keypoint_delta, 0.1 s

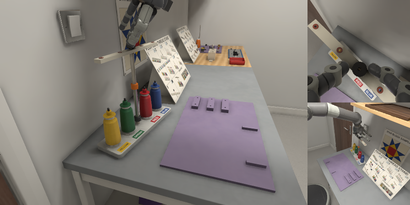R -72 76 611, -50 86 -9, -20 -1 98, 33, tips 0 -30 176, 30 125 156, 0 27 178, -30 125 157. Base. Camera 404, -2 44 90, 100 4 0

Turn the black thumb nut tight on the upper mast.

R493501523530498463495500459t500499500i500500500m500500500r500500500 B500500500
